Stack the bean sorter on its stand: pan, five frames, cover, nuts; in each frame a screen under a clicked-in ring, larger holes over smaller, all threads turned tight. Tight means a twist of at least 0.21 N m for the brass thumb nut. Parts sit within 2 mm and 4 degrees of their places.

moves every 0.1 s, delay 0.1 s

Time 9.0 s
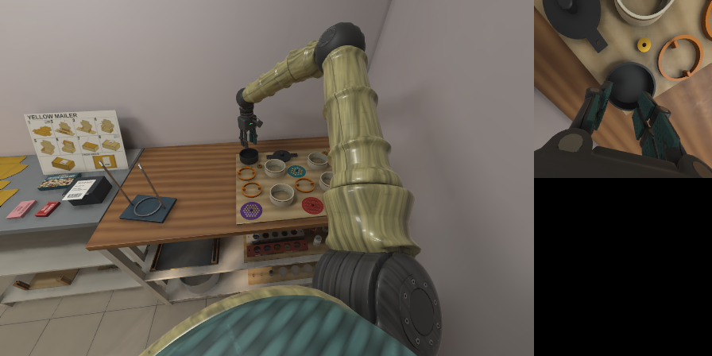C543 R481644471500600500428500431045e550526391 E456543

R498526489
R499528495
R500527499e497515506
R500521500
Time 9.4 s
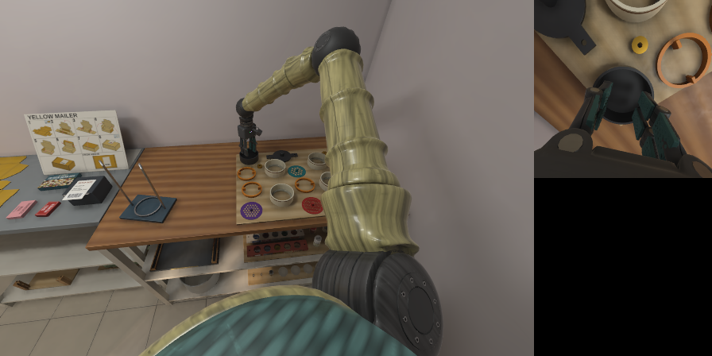C543 R481656467500600500428500431045e547531393 E456543

R500512500
R499503499500500500527
hold
hold
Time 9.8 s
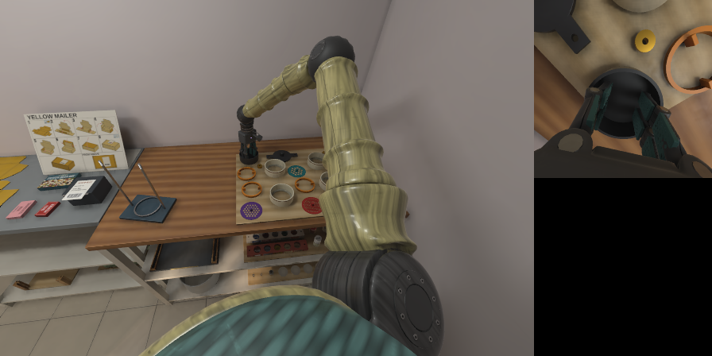C543 R481660467500600500428500431057e547533394 E456543

hold
hold
hold
R500497499
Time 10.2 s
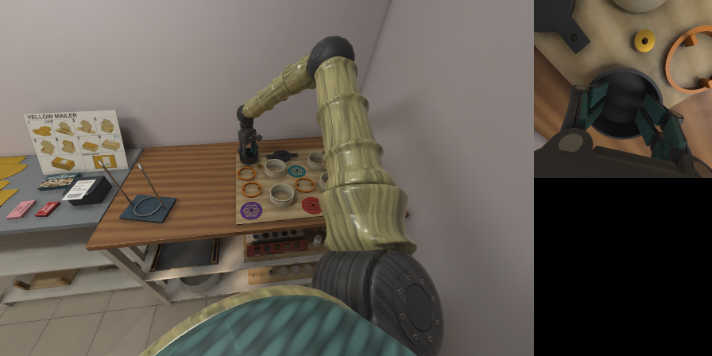C543 R481660467500600500428500431067e547533393 E456543

R500489499
R500482499
R500485499
hold
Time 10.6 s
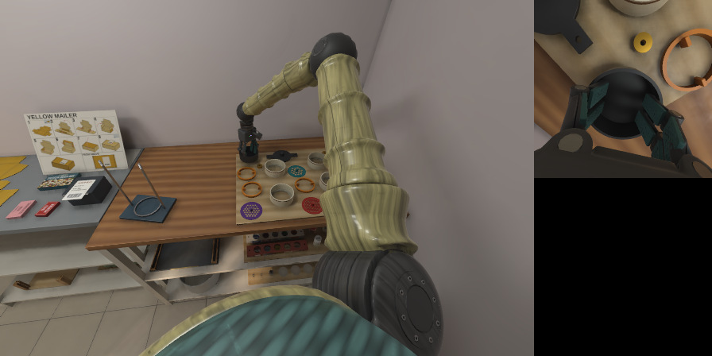C543 R481656467500600500428500431067e548530392 E456543

hold
R499500500
hold
hold
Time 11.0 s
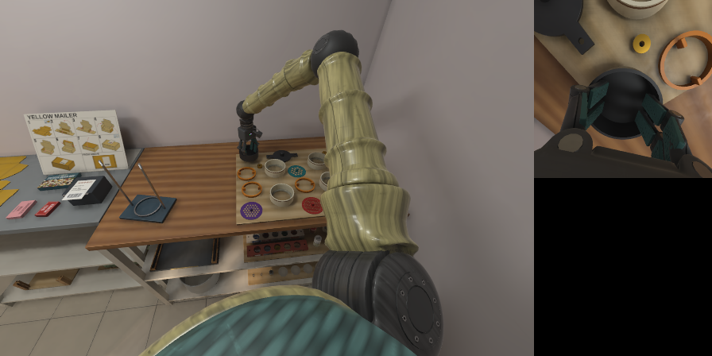C543 R481656467500600500428500431067e548530392 E456543

R499485498
R497474497500501500500
R485473488500506500500e498482492
R471479477500510500500e486481492
